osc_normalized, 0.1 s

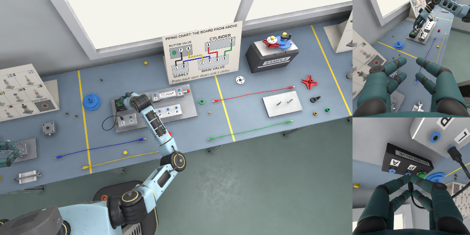R 594 -244 103, 45 39 -80, -51 85 12, 0, tips 19 -8 129, 19 5 129, -19 9 130, -19 -8 130. L 401 234 289, 38 -74 -56, -89 -45 0, 18, tips 19 17 131, 19 -17 131, -19 -17 131, -19 17 131. Base. Camera 112 -403 1302, 27 -6 -96, -21 -98 0

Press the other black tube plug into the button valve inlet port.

[-0.003, -0.001, -0.023, -0.002, -0.007, 0.000, 1.00, 0.000, 0.000, 0.000, 0.000, 0.000, 0.000, 0.000, 0.000, 0.000, 0.000, 0.000, 0.000, 0.000, 0.000, 0.000, 0.000, 0.000, 0.000, 0.68, 0.000, 0.000, 0.000, 0.000, 0.000, 0.000, 0.000, 0.000, 0.000, 0.000, 0.000, 0.000, 0.000, 0.000, 0.000]
